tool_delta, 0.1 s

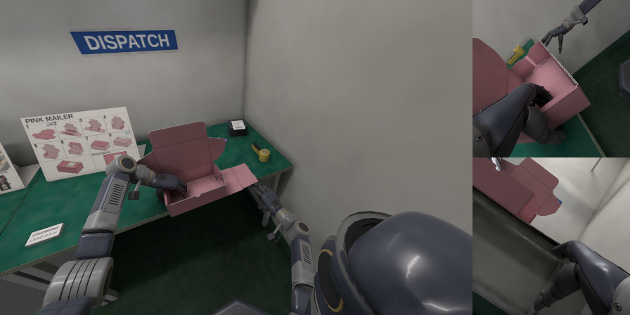R 99 648 459, -46 59 67, -33 -81 49, 96, tips 15 -12 123, 21 106 124, 4 106 126, -13 107 122, -27 101 104. L -270 570 401, -2 100 0, -92 -2 -39, 68, tips 16 -5 125, 21 -88 126, 4 -88 125, -12 -89 122, -27 -90 108. Base. Camera 1388, 0 65 76, 100 0 0

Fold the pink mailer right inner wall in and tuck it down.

R498533481500500500500t500501500i500499500m500500500r500500500l499503498 L501501513496501499502t500500500i499500500m499498502r500500500l500501500 B500500500
